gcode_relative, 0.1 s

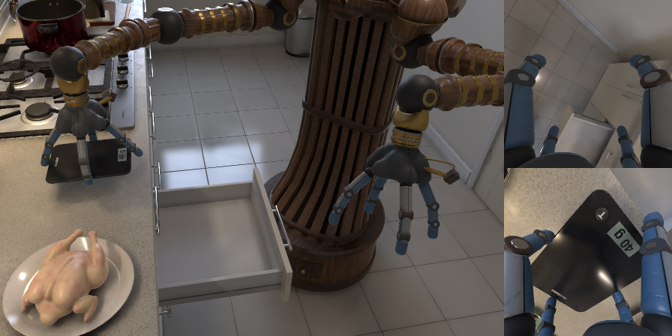R 909 -343 965, 0 0 -100, 71 70 0, 163, tips 0 -92 180, 130 0 170, 0 90 180, -119 0 176. L 763 434 1046, 40 11 -91, 75 52 40, 195, tips 0 110 179, 110 0 179, 0 -110 179, -110 0 179. Camera 1518 565 1760, -66 -41 -63, -55 83 3

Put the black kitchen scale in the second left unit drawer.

T1 G91 G1 X-8.4 Y17.2 Z0.8 A0.0 B0.0 C0.0 S147.6
T2 G91 G1 X0.0 Y0.1 Z0.0
